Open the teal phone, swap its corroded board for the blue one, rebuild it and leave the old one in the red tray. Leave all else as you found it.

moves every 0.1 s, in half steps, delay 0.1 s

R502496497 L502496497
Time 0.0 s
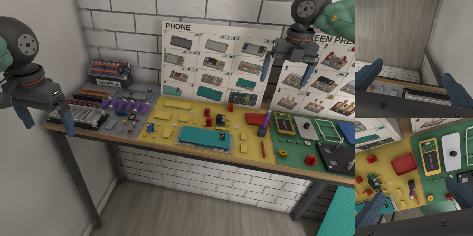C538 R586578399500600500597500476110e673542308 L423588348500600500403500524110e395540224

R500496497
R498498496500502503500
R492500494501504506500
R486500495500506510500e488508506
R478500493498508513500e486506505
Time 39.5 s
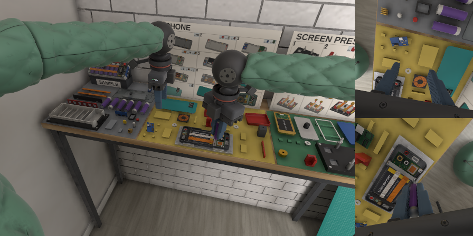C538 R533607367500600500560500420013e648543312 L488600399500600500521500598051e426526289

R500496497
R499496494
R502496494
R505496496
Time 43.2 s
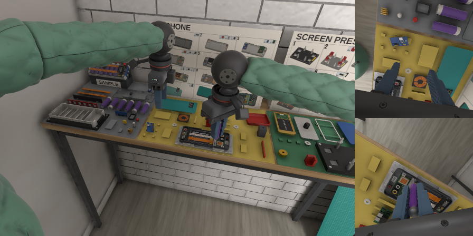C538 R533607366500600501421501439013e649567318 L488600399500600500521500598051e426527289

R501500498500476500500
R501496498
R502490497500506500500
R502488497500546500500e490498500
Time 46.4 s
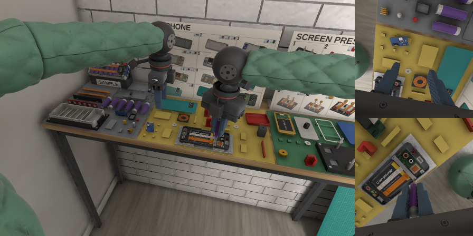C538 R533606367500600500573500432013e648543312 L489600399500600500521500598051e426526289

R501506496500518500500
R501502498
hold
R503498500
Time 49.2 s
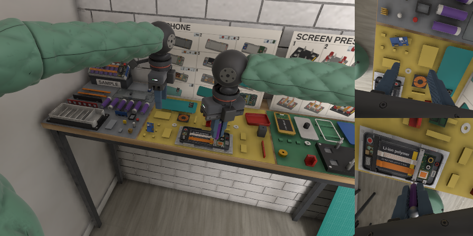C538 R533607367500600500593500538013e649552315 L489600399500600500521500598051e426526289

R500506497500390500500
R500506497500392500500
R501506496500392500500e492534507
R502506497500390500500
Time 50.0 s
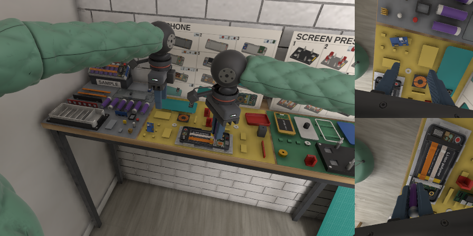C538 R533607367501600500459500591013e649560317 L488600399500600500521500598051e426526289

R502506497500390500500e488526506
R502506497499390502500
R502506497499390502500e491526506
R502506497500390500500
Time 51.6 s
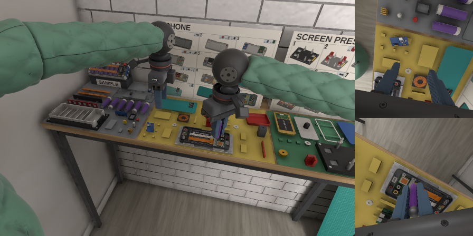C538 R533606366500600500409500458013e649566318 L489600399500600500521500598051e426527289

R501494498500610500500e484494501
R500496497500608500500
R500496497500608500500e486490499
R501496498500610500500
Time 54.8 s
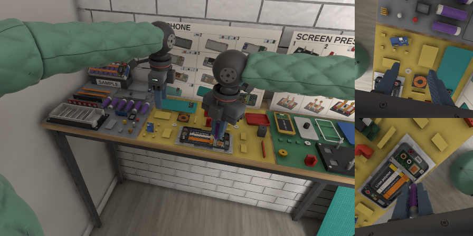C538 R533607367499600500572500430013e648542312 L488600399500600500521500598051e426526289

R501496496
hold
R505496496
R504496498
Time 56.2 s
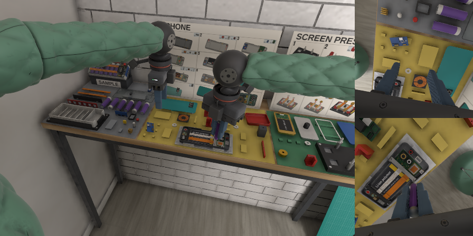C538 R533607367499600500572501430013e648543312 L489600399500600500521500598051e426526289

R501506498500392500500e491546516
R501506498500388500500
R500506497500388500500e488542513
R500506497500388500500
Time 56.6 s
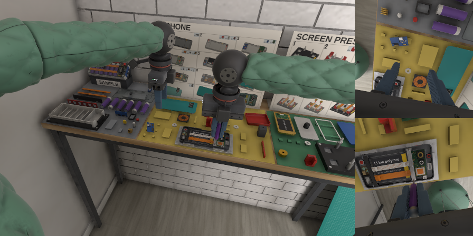C538 R533607367499600500600501496013e649549314 L489600399500600500521500598051e426526289

R500506497500386500500e487538510
R500506497500386500500
R501506496500390500500e491536508
R501506496500388500500
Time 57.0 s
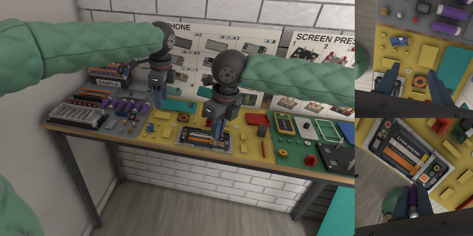C538 R533607367500600499571500571013e649554316 L488600399500600500521500598051e426527289

R501506496500388500500e488536509
R501506496500388500500e490530507
R501506496499388502500
R501506496500388500500e490534507
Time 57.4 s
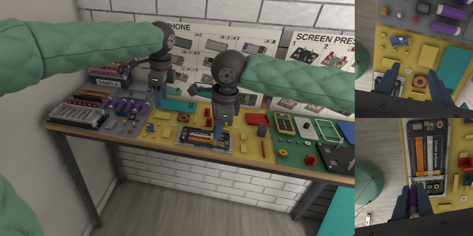C538 R533607367501600500496500600013e649558317 L489600399500600500521500598051e426526289

R501506496500390500500e488528506
R501506496500386500500
R502506497500388500500e491528506
R502506497500388500500
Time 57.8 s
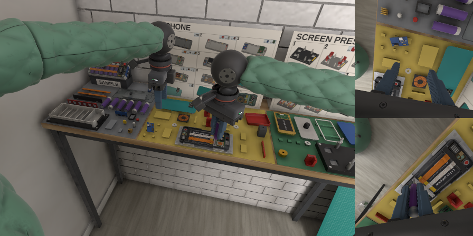C538 R533607366501600501417500556013e649563317 L488600399500600500521500598051e426526289

R502506497498390499500e489526504
R502506497498390499500
R502506497500390500500e492524504
R502506497499386502500
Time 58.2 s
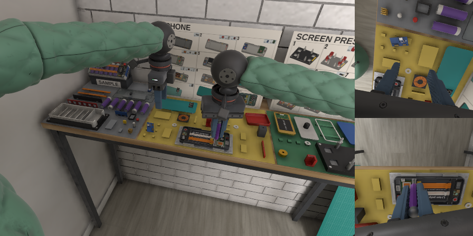C538 R533607366501600501401501488013e649565318 L488600399500600500521500598051e426527289

R502506497500392500500e492522504
R502504497500430500500
R502502497
R502496497
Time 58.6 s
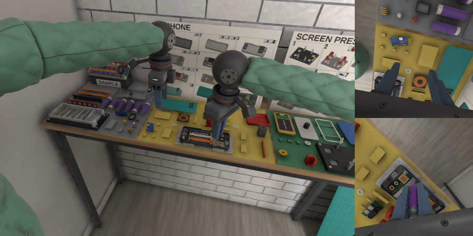C538 R533607366500600501434501425013e650567318 L489600399500600500521500598051e426526289

R502490497498504499500
R502488497500538500500
R501490496500580500500e484494501
R500494497500602500500e486492499
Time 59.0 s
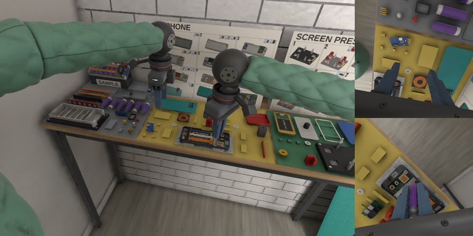C538 R533606366500600500426500432013e649567318 L488600399500600500521500598051e426526289

R500494497500604500500
R501496498500604500500e487496500
R501496498500604500500
R501496498500606500500e484494501
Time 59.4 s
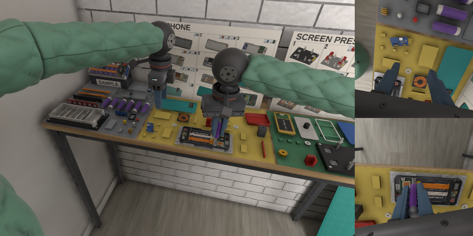C538 R533606366500600500400500502013e649563318 L488600399500600500521500598051e426526289

R500496497500606500500
R501494498500604500500e486490499
R502494497500604500500
R502494497500604500500
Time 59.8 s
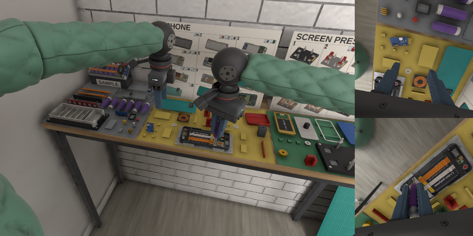C538 R533606366500600500431500573013e649560317 L489600399500600500521500598051e426526289

R501496498500604500500e486492499
R501496498500606500500
R501494498500604500500e486490499
R502496497500606500500
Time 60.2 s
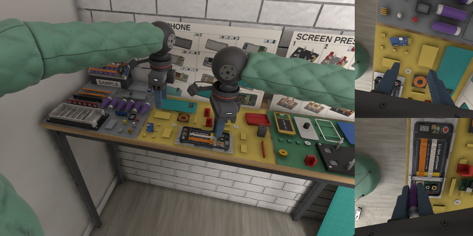C538 R533605367500600500502500600013e649557316 L489600399500600500521500598051e426527289

R502496497500600500500e488490499
R501496498500568500500
R501494498500524500500
hold
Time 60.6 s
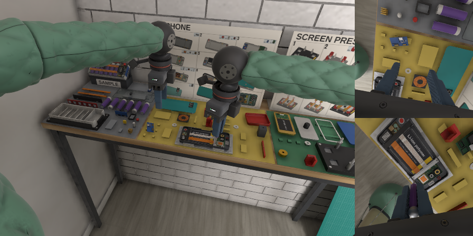C538 R533605367500600499564500577013e649553315 L489600399500600500521500598051e426526289

hold
R502502497500506500500
R502508497500510500500
R501508496
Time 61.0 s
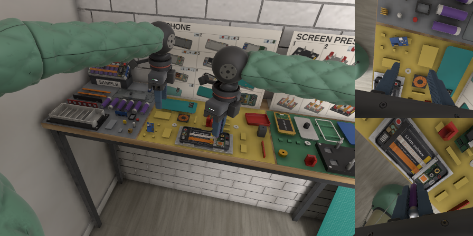C538 R533605367500600499567500574013e649553315 L488600399500600500521500598051e426526289

R500504497
R501498498
R503498500
hold
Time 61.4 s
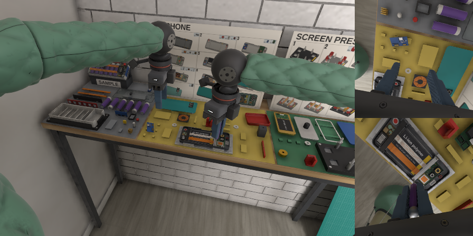C538 R533607367500600499569500573013e649554316 L489600399500600500521500598051e426526289

R500496497
hold
R501496496
R504496495
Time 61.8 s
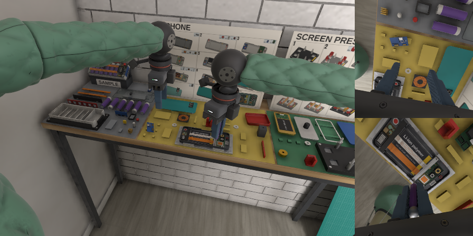C538 R533607367500600499569500573013e649554316 L489600399500600500521500598051e426526289

hold
R504498498
R503498500500502500500
hold
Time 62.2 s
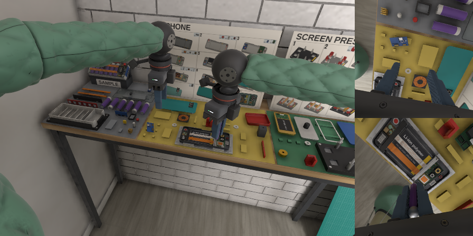C538 R533607366500600499569501573013e649554316 L488600399500600500521500598051e426526289

R501496498
R500500497
R501502498
R502502497
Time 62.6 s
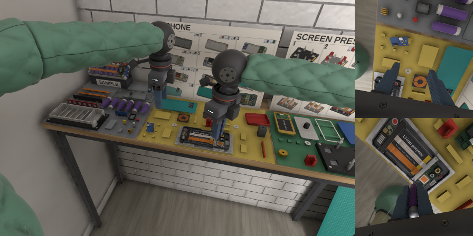C538 R533607367500600499569500572013e649554316 L489600399500600500521500598051e426526289

hold
hold
R501504498500454500500e486518505
R501506496500410500500
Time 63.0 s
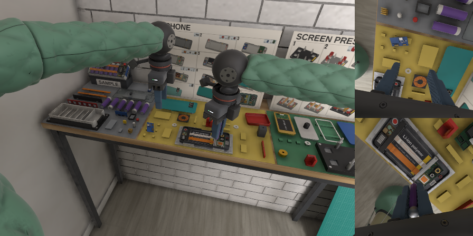C538 R533607367500600500566501575013e649554316 L488600399500600500521500598051e426526289

R501506496501394498500e487532508
R501506496500392500500
R502506497498390499500e487532508
R502506497500392500500
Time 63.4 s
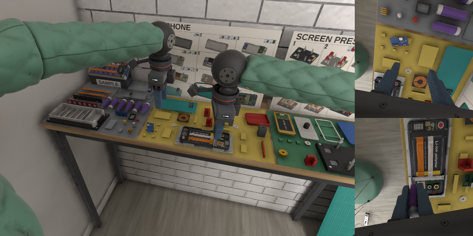C538 R533607367500600500495500600013e649558316 L488600399500600500521500598051e426526289

R501506496500390500500e488526506
R501506496500390500500
R501506496500388500500
R502506497500390500500e491528506
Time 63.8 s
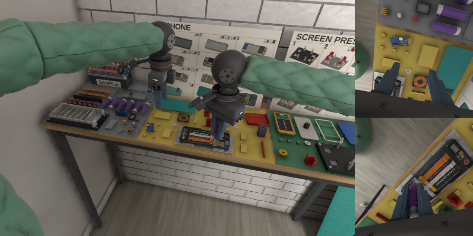C538 R533607366500600500424500566013e649561317 L489600399500600500521500598051e426527289

R502506497500390500500
R502504497500398500500
R502504497500436500500e486518505
R502500497
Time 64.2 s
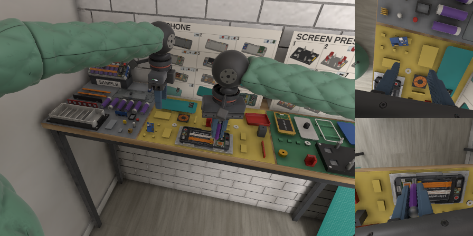C538 R533607366500600501400500494013e649564318 L488600399500600500521500598051e426527289

R502496497
R501490498498506499500
R502488501498546499500
R502492507500588500500e486492499
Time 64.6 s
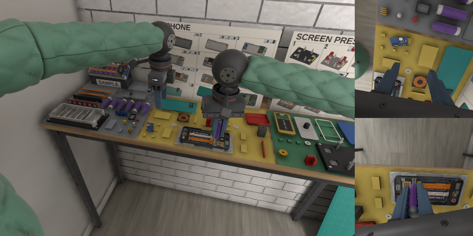C538 R533606367500600500400500499013e649564318 L488600399500600500521500598051e426527289

R503496510502606501500e484494501
R504494511500610500500e486492499
R504496511500612500500e486494499
R504494511500612500500e483492500
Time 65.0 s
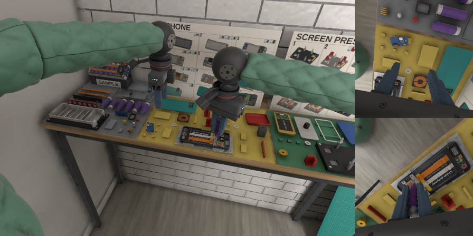C538 R533606369500600500429500570013e649561317 L489600399500600500521500598051e426526289

R503496510500610500500e483496500
R504496511500614500500e482498501
R504496511500612500500e486496499
R504496511500612500500e483492500
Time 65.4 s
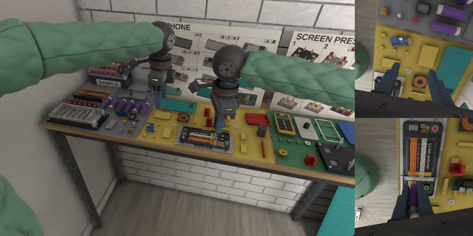C538 R534606372500600499514501599013e648557316 L488600399500600500521500598051e426526289

R504496511500614500500e480492500
R504496511500612500500e481490498
R504496511500610500500
R504494511500612500500
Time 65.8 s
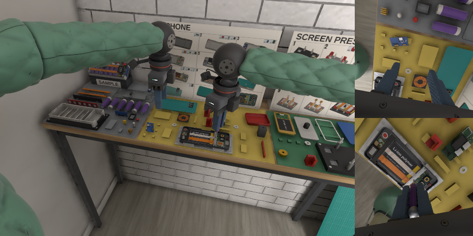C538 R534606375500600499577500564013e647553316 L488600399500600500521500598051e426526289

R506496509502612501500e483492500
R506496509502612501500e481486498
R506494509500610500500e480488497
R506496509500610500500e476490499
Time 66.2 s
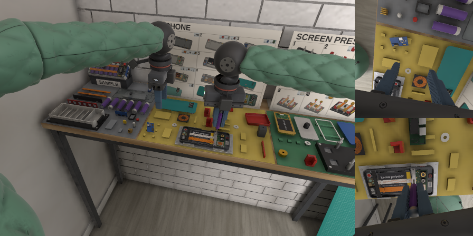C538 R535605377499600500599501487013e646549314 L489600399500600500521500598051e426526289

R504496511500614500500e477490497
R503496510500612500500e477490497
R502496507502610501500e477490497
R504496508502612501500
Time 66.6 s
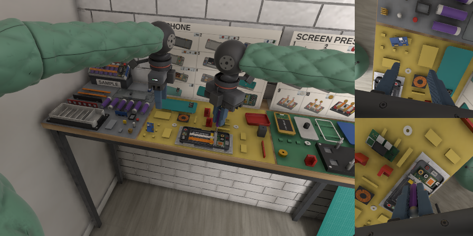C538 R536605380500600500556500417013e644544313 L488600399500600500521500598051e426526289

R504496508500612500500e472488497
R506496509500604500500e467486497
R502494504500566500500
hold
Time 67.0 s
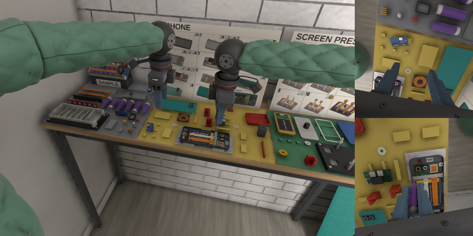C538 R536605382500600500482500402013e642538311 L488600399500600500521500598051e426526289

hold
R504496498
hold
hold
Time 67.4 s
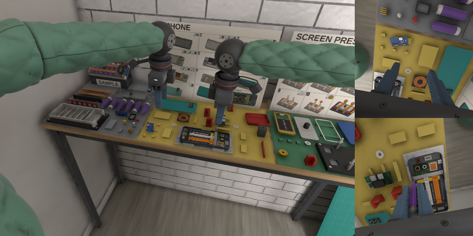C538 R536605383500600500478500402013e642538311 L489600399500600500521500598051e426526289

R501502498500504500500
R501506498
R502506497
R502504497
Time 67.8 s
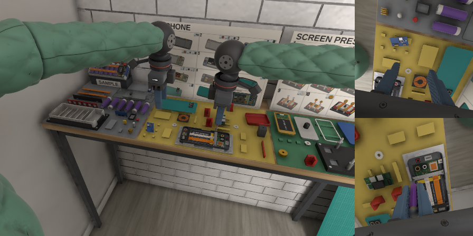C538 R536606383500600500477500403013e642538311 L488600399500600500521500598051e426526289

R502500497
R502498497
hold
R501498498
hold
R500498497
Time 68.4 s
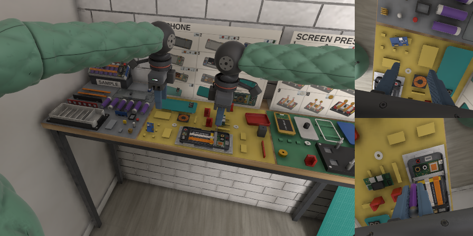C538 R536607383500600500477500403013e642539311 L488600399500600500521500598051e426526289

hold
R501498496
R504498495
R504496498
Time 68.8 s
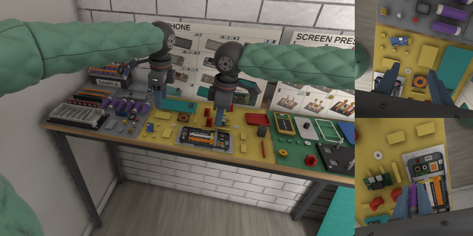C538 R536607382500600500477500403013e642539311 L488600399500600500521500598051e426526289

hold
R501496498
R501500498
R502502497
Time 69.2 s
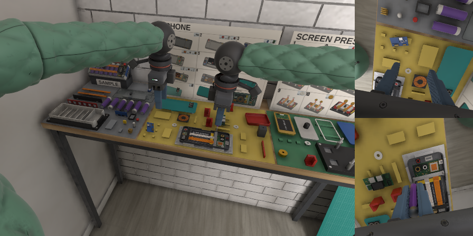C538 R536607383500600500477500403013e642539311 L489600399500600500521500598051e426526289

R502502497
hold
hold
R501504498500456500500e488526509
R501504498501410498500
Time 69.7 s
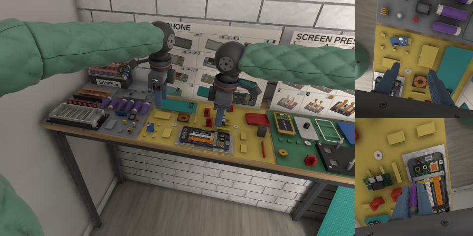C538 R536607383499600500480500402013e642540311 L488600399500600500521500598051e426526289

R501506498500390500500e494546515
R501506498500388500500
R501506498500390500500e492546514
R501506498500390500500
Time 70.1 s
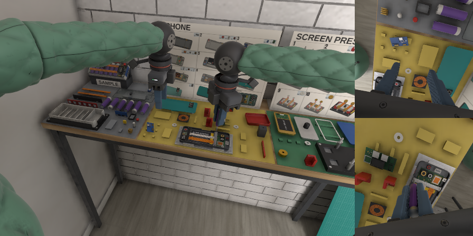C538 R536607383500600500556500417013e643545313 L489600399500600500521500598051e426526289

R501506498499388502500e490544513
R501506498499390502500
R501506498500390500500e487538510
R501506498500388500500
